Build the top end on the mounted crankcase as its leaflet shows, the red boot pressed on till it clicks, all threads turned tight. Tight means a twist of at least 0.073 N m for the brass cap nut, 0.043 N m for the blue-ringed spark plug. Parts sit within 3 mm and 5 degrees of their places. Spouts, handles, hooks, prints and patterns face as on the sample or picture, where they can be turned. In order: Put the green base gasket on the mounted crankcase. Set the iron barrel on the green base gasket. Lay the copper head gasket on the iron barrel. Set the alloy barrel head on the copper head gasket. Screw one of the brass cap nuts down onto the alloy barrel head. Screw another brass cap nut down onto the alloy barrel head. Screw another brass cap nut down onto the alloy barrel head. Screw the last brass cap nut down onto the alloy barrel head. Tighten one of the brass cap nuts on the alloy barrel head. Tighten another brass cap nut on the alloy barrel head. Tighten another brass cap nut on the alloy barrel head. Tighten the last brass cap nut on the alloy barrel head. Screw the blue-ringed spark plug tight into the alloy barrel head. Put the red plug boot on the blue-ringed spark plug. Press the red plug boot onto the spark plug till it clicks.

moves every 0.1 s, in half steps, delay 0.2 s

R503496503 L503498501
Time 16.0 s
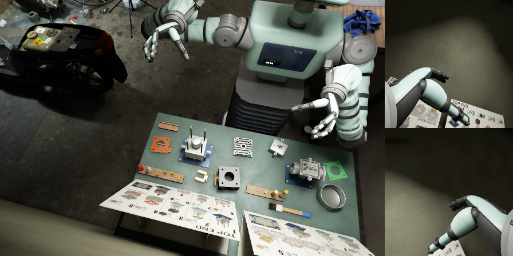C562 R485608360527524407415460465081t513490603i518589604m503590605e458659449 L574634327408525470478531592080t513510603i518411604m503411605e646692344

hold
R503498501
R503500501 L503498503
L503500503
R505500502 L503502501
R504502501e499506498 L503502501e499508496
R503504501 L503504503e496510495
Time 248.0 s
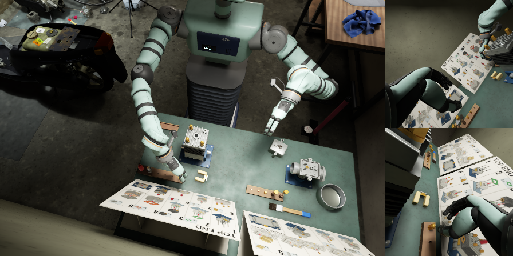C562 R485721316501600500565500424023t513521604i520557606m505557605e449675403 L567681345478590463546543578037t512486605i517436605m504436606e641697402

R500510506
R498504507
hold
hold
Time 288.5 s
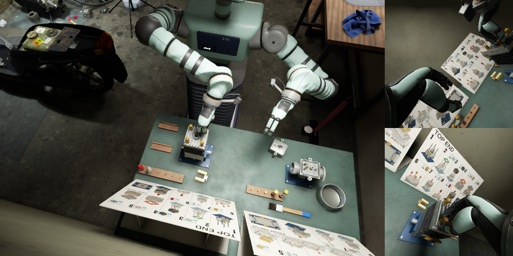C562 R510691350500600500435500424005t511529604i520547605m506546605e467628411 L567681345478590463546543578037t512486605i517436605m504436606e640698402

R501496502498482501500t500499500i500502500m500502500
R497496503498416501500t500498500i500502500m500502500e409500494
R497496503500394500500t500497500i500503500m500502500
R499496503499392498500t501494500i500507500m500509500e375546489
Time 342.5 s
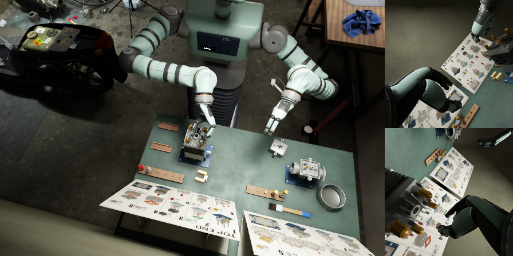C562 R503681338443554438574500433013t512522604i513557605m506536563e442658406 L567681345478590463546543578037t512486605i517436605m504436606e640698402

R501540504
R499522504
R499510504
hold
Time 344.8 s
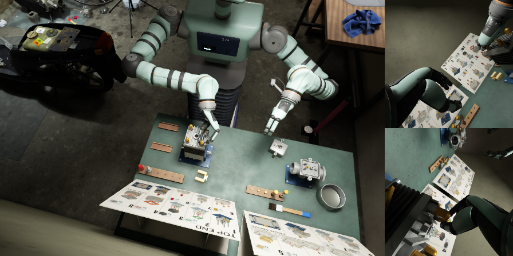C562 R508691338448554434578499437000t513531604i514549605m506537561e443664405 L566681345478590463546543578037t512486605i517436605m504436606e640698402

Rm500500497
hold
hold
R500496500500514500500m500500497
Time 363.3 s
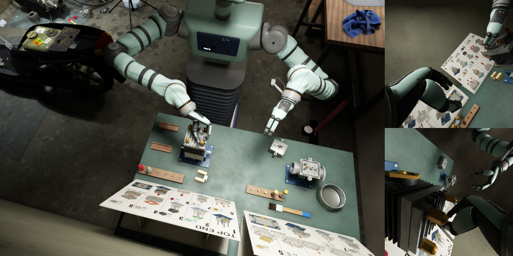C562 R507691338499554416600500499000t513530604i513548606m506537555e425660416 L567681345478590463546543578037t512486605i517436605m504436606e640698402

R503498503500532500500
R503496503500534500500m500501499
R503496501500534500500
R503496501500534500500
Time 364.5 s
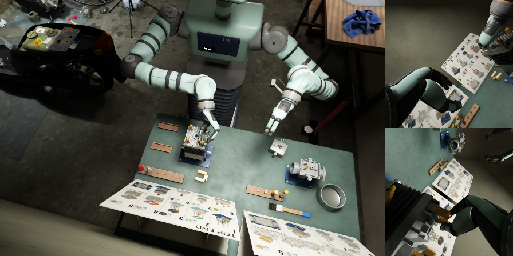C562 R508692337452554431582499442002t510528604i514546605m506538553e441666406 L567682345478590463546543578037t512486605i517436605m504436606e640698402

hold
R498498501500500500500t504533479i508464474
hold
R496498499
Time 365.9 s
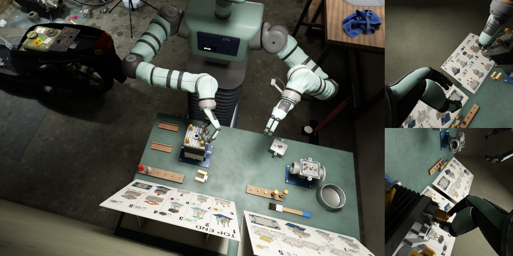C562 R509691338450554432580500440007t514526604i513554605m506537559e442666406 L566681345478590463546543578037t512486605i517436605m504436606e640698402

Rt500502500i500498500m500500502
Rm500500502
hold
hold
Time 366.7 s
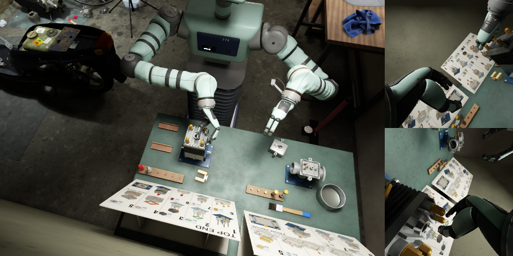C562 R508687338451554432581500442014t512521604i512558606m505536562e442664406 L567681345478590463546543578037t512486605i517436605m504436606e640698402

R469476545500464500500
R466492548500464500500t500501500
R462504549500464500500
R460514548500464500500
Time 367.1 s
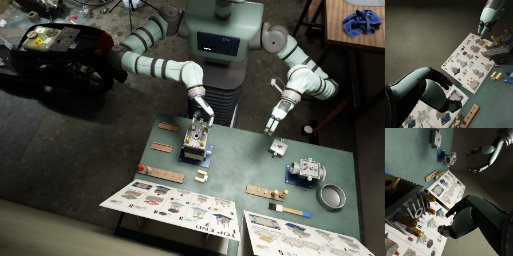C562 R504680345468554422592500462014t512521604i512558606m505536562e430660412 L566681345478590463546543578037t512486605i517436605m504436606e640698402

R466532537500468500500
R477546525500476500500
R488540513500486500500
R497526503
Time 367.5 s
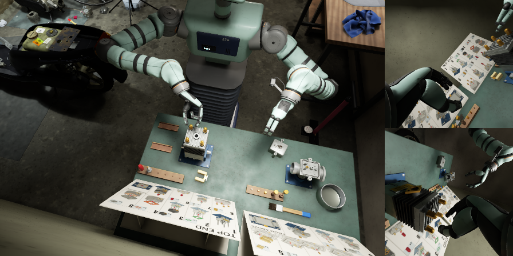C562 R497686353488554416599500486013t512522604i512558606m505536562e416663424 L566681345478590463546543578037t512486605i517436605m504436606e641698402

R501512502
R501504502
hold
hold
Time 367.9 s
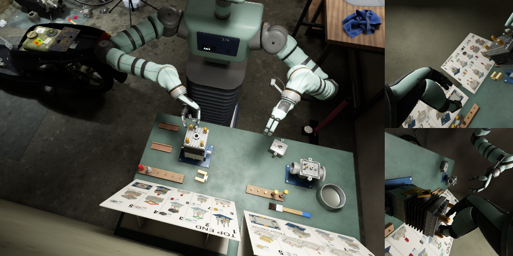C562 R496691354491554416599500490013t512522604i512558606m505536562e413667427 L566681345478590463546543578037t512486605i517436605m504436606e640698402

hold
R502498506502490499500
R503498508502480499500t500502500i500496500
R500498506500486500500t500504500i500494500
Rt500504500i500493500
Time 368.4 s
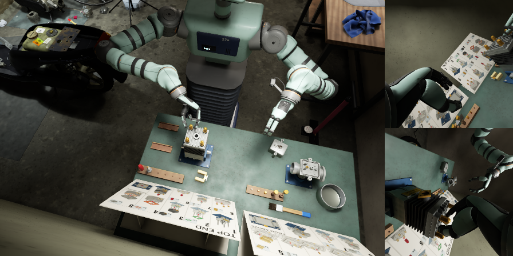C562 R497691354494554416600500493013t512522604i512558606m505536562e413667427 L566681345478590463546543578037t512486605i517436605m504436606e640698402

Rt500504500i501493500
Rt500504500i501493500
Rt500504500i501493500
Rt500504500i500498499
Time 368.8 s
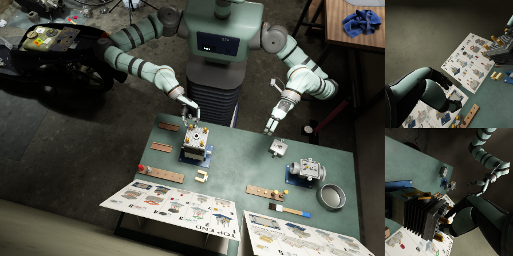C562 R497692355499554416600500499006t513526604i513552606m505536562e412666428 L566681345478590463546543578037t512486605i517436605m504436606e640698402

Rt501507498i502489496
Rt503522490i505474487m500500498
Rt505534480i509463476m500500497
Rt505537477i509460472
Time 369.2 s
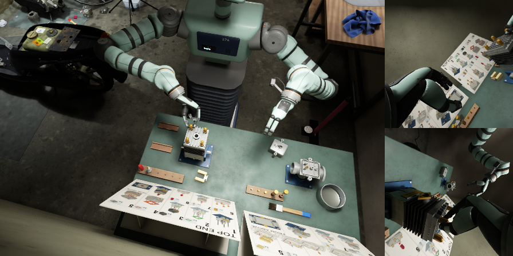C562 R497691355499554416600500499002t513528605i513549606m505536562e412666428 L566681345478590463546543578037t512486605i517436605m504436606e640698402

Rm500500497
hold
Rm500500497
Ri509460471
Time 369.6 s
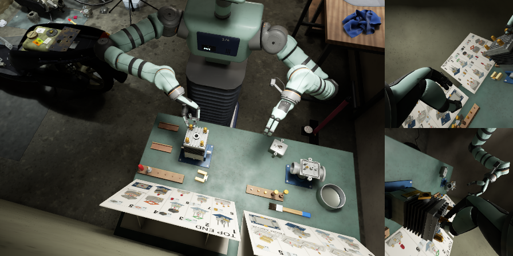C562 R497692355499554416600500499000t513530604i513548606m505536559e412666428 L566681345478590463546543578037t512486605i517436605m504436606e640698402

R501496504500502500500
R501498504500514500500t505535478m500500498
R503498503500526500500
R505498502500534500500
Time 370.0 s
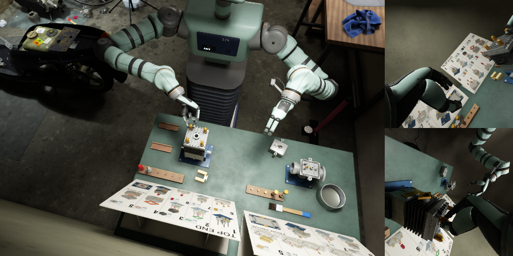C562 R497692355499554416600500498000t513531604i513548606m505537556e412666428 L566681345478590463546543578037t512486605i517436605m504436606e640698402

R505496502500536500500m500500498
R504496501500536500500
R504498501501534502500
R504498501501534502500i509460471m500501499
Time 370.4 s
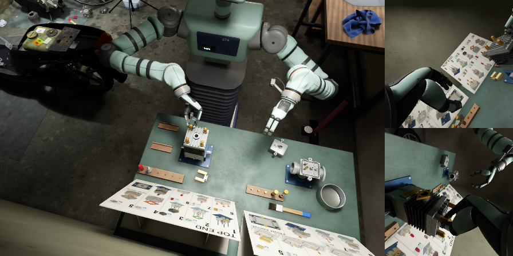C562 R497692355480555419597500475000t513531604i513548606m505537555e416669423 L566681345478590463546543578037t512486605i517436605m504436606e640698402

R504496501498536501500
R504498501498536501500
R504498501500536500500e546490467
R504496501500536500500
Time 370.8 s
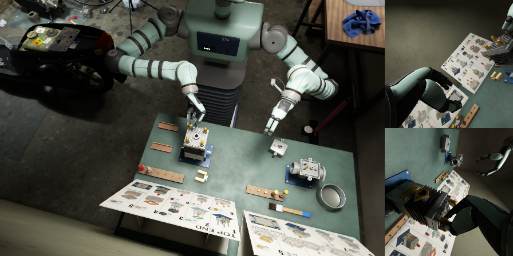C562 R498692354459554427587500451000t513531604i514548606m505538553e424670416 L566681345478590463546543578037t512486605i517436605m504436606e640698402

R504496499501534502500
R504498499501534502500
R503496501500534500500
R501496502500522500500
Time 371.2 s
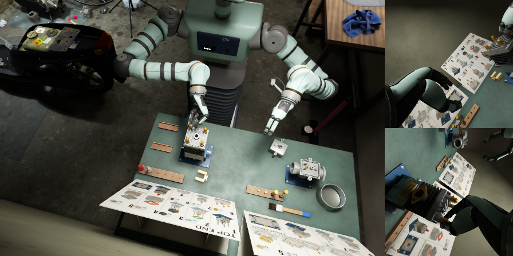C562 R498692354441554440571500430000t512530604i514548606m505538553e434668409 L566681345478590463546543578037t512486605i517436605m504436606e640698402

hold
R499496504
hold
Rt505529486i507468482
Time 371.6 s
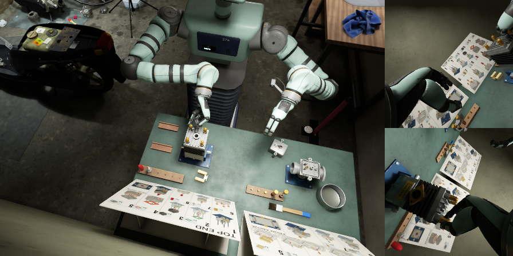C562 R498692354433554450560500420000t512530604i514547606m505538553e441668406 L567681345478590463546543578037t512486605i517436605m504436606e640698402

Rt502511497i502488496
Rt500499500i500501500
Ri500502500
Rt500499499i500502499
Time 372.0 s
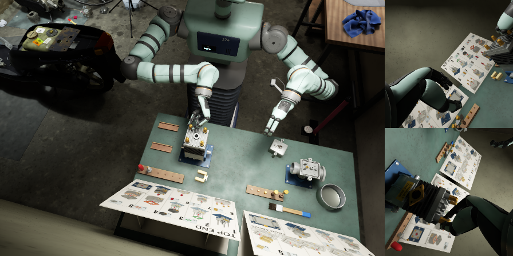C562 R498692354433554450560500420002t512528604i514547606m505538553e441668406 L567681345478590463546543578037t512486605i517436605m504436606e640698402

Rt500499499i500502499
Rt500495499i499505499m500500501
Rt501494500i499508499m500500503
Rt501496501i499506500m500499504
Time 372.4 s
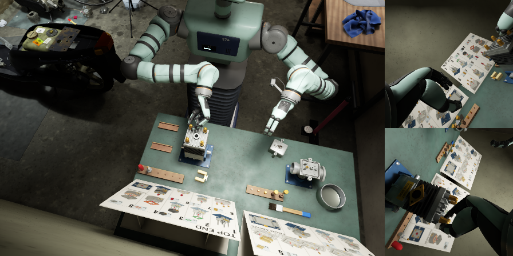C562 R498691354433554450559500420006t512526604i514551605m505538553e441668406 L567681345478590463546543578037t512486605i517436605m504436606e640698402

Rm500499506
Ri500500501m500500504
Ri500499500m500501503
Rm500500502
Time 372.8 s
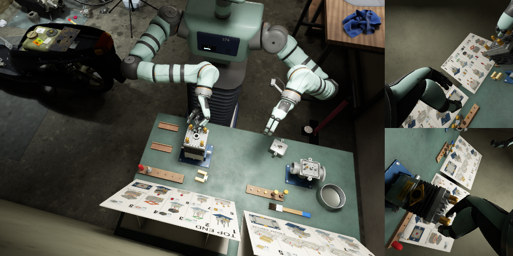C562 R498691354432554450559500420013t513521604i513558605m505537558e441668406 L567681345478590463546543578037t512486605i517436605m504436606e640698402

Rm500500502
hold
R499498503500498500500m500500502
R498496505500490500500
R496496506500482500500
R496496506498478501500
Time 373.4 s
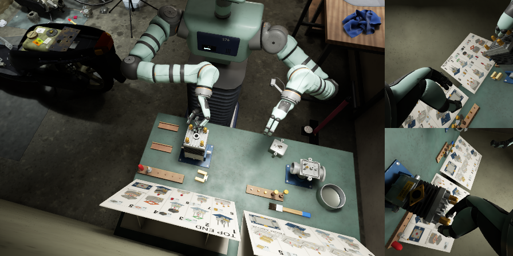C562 R498692354433554450560500420013t513522604i513557605m505537561e441668406 L567681345478590463546543578037t512486605i517436605m504436606e640698402

R496496506498480501500
R497496503500488500500
hold
R499496503
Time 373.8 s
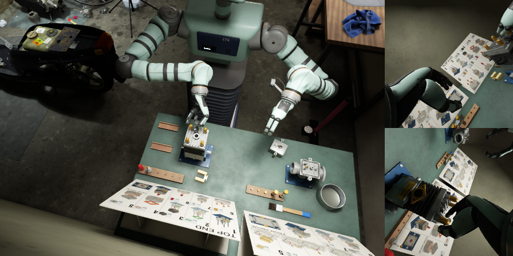C562 R498691355440554440571500429013t513522604i513557605m505537562e435669409 L566681345478590463546543578037t512486605i517436605m504436606e640698402

hold
hold
hold
Rt500503500i500498500
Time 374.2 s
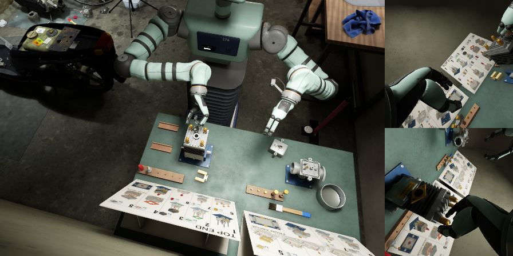C562 R498691354442554439572500431013t513522604i513557605m505537562e434668409 L567681345478590463546543578037t512486605i517436605m504436606e640698402

Rt500505500i500496500
Rt500505500i500496500
Rt500505500i500495500
Rt500504500i500495500
Rt500504500i501495500
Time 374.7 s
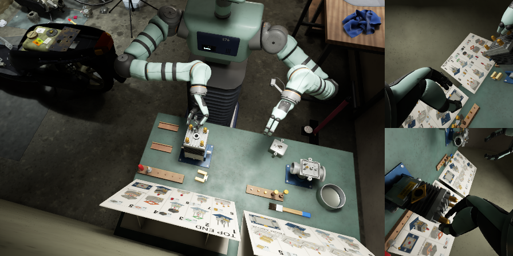C562 R498691354442554439572500431007t513526605i513553605m505537562e434668409 L567681345478590463546543578037t512486605i517436605m504436606e640698402

Ri501495500
Rt501514495i502486495m500500499
Rt503528486i505473485m500500497
Rt506538476i509464474
Ri508465475m500500497
Rt506537477i509464475m500500497
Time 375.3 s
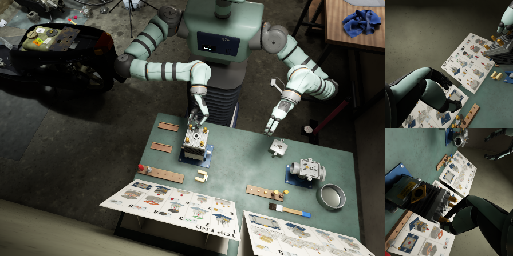C562 R498691354442554439572500431000t513530604i513548605m505537560e434668409 L567681345478590463546543578037t512486605i517436605m504436606e640698402

hold
Rm500500497
hold
R499498503500504500500
R501498502500516500500m500500498
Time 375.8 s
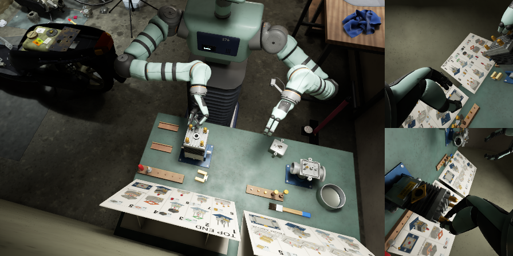C562 R498691354442554439572500431000t513531604i513548605m505537556e434668409 L567681345478590463546543578037t512486605i517436605m504436606e640698402

R500498500499528498500
R502498499500534500500
R502498499500534500500t506537476m500501498
R500496500500534500500
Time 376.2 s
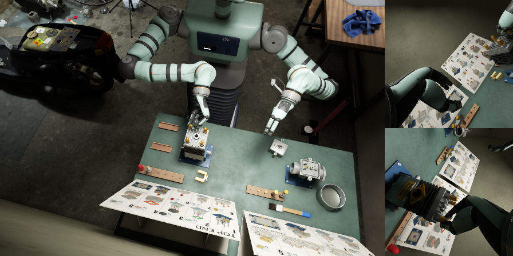C562 R498691354434554448561500421000t512530604i513548605m505537554e438668407 L567681345478590463546543578037t512486605i517436605m504436606e640698402

R500496500500536500500e549480483
R500498500500536500500e550460487
R500496500500534500500e550446491
R500496500500534500500e556438495
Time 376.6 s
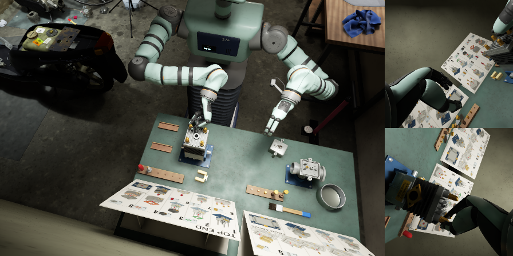C562 R498691354423554467539500408000t511530604i513548605m505538553e449666403 L567682345478590463546543578037t512486605i517436605m504436606e640698402

R500496500500536500500e557440499
R499496498500536500500t509538476i508466476e560446502
R498496501502534499500e559452505
R498496501502534499500e560456509
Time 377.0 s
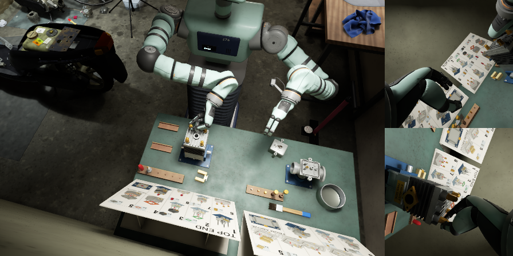C562 R498691353417554488514499401001t510529604i514547605m505538553e460652402 L567681345478590463546543578037t512486605i517436605m504436606e640697402

R498496501500534500500
R497494503500522500500t510540475i507468479
R498496505
hold
